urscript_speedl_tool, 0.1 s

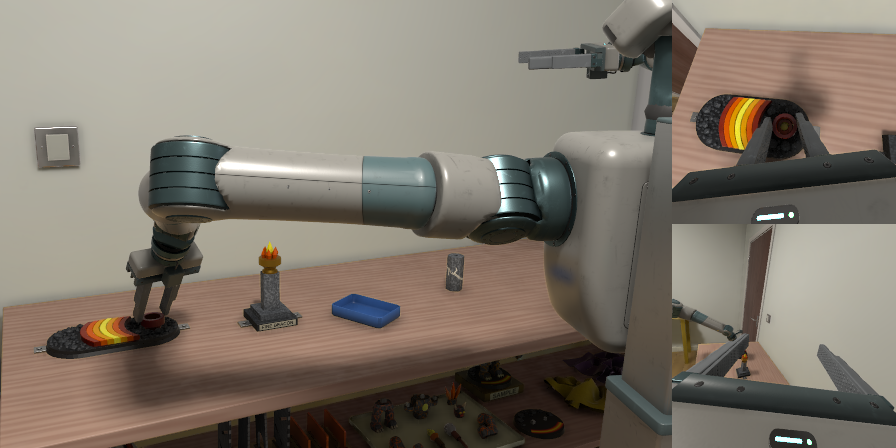R 410 9 1439, -99 7 12, 11 -8 99, 128. L -359 506 1227, -34 85 40, 77 0 64, 45. Base. Camera 552, 0 25 97, 100 -2 0

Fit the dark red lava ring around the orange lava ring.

speedl(in_tool([0.000, 0.000, 0.000, 0.00, 0.00, 0.00]), a=5) # right
rq_move(0) # right
speedl(in_tool([-0.012, 0.006, 0.024, 0.00, 0.00, 0.00]), a=5) # left
rq_move(177) # left
set_base([0.000, 0.000, 0.00])
